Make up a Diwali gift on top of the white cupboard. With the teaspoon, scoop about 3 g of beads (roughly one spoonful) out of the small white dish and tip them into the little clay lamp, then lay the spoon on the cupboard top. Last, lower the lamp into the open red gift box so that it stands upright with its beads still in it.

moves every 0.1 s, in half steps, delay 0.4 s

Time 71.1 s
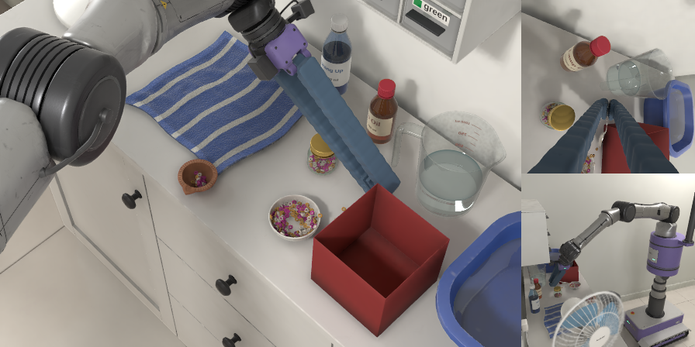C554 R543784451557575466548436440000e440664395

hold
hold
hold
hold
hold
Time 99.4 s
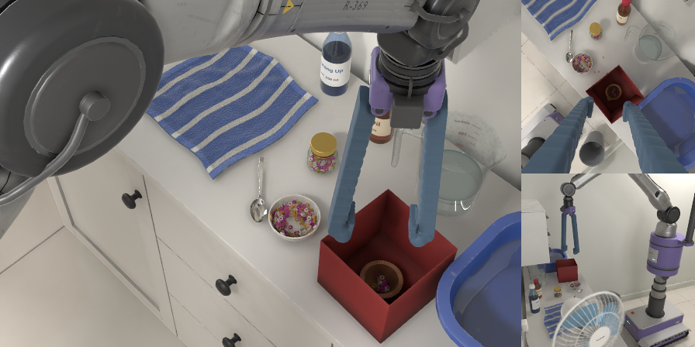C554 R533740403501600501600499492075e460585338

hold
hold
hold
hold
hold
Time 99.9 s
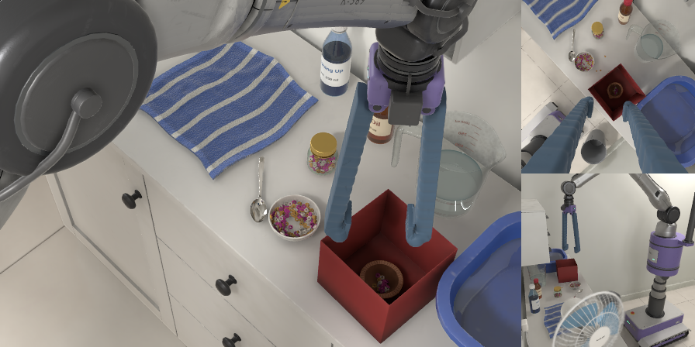C554 R533739403500600500600500492075e460585338

hold
hold
hold
hold
hold
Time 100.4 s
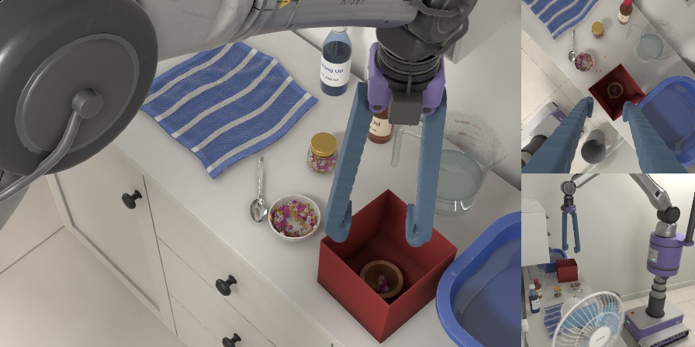C554 R533739403500600500600500492075e460585338

hold
hold
hold
hold
hold
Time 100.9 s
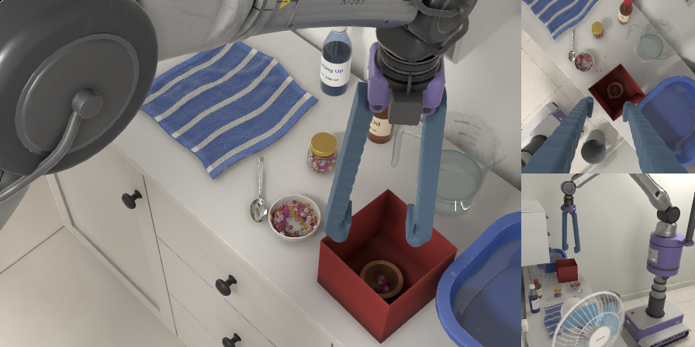C554 R533739403500600500600500492075e460585338

done
